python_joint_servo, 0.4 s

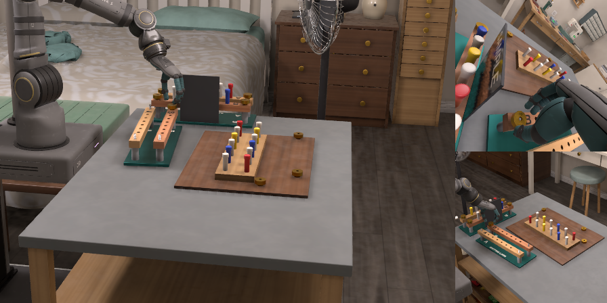R joints 21 -13 42 126 -30 48 76, 407 71 96, 0 0 -100, 80 -60 0, 30, tips 13 18 105, 18 61 106, 3 61 105. Torso joints 367. Base. Camera 834 -1861 662, -13 93 -34, 99 15 2
arm.servo_j([0.360, -0.233, 0.737, 2.198, -0.527, 0.839, 1.333])
arm.gripper.move(0.030)
arm.move_thumb(0.013, 0.018, 0.105)
arm.move_index(0.018, 0.061, 0.106)
arm.move_middle(0.003, 0.061, 0.105)
torso.move(0.367)
base.move(0.000, 0.000, 0.000)

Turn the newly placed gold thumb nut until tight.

arm.servo_j([0.288, -0.285, 0.601, 2.256, -0.430, 0.682, 1.039])
